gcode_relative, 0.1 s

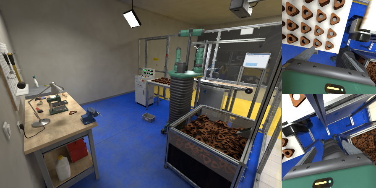R 352 -36 1232, 8 -5 -100, -16 -99 4, 104. L 411 427 1261, 3 0 -100, -2 -100 0, 110. Base. Camera -1995 -1071 1647, 63 71 -33, 75 -66 0

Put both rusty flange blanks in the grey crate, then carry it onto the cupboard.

T1 G91 G1 X10.3 Y-19.1 Z-4.2 A-0.6 B-1.3 C-2.4 S104.0
T2 G91 G1 X11.0 Y-19.2 Z-4.9 A0.2 B-0.7 C-0.2 S110.0
